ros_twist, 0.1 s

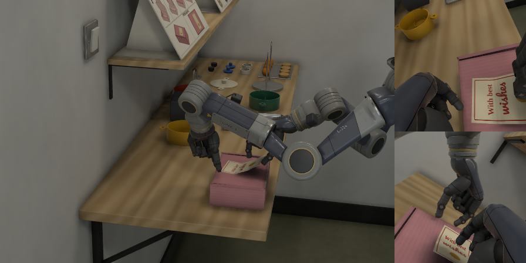R 449 180 105, 31 19 -93, 94 9 33, 15, tips 11 24 124, 15 66 125, 7 43 74, -10 41 66, -22 39 59. L 548 214 79, -33 4 -94, -46 87 20, 23, tips 15 -20 124, 15 -72 125, 7 -43 74, -10 -40 66, -22 -39 60. Base. Camera 37 1744 799, 33 -87 -36, -93 -36 2

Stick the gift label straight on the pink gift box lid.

right_twist: {linear: {x: 0.078, y: 0.003, z: -0.009}, angular: {x: 0.05, y: 0.86, z: 0.06}}
right_gripper: {position: 0.015}
right_thumb: {thumb_x: 0.010, thumb_y: 0.007, thumb_z: -0.002}
right_index: {index_x: 0.000, index_y: 0.000, index_z: 0.000}
right_middle: {middle_x: 0.000, middle_y: 0.000, middle_z: 0.000}
right_ring: {ring_x: 0.000, ring_y: 0.000, ring_z: 0.000}
right_little: {little_x: 0.000, little_y: 0.000, little_z: 0.000}
left_twist: {linear: {x: 0.000, y: 0.000, z: 0.000}, angular: {x: 0.00, y: 0.00, z: 0.00}}
left_gripper: {position: 0.028}
left_thumb: {thumb_x: 0.000, thumb_y: 0.000, thumb_z: 0.000}
left_index: {index_x: 0.000, index_y: 0.000, index_z: 0.000}
left_middle: {middle_x: 0.000, middle_y: 0.000, middle_z: 0.000}
left_ring: {ring_x: 0.000, ring_y: 0.000, ring_z: 0.000}
left_little: {little_x: 0.000, little_y: 0.000, little_z: 0.000}
cmd_vel: {linear: {x: 0.000, y: 0.000}, angular: {z: 0.00}}
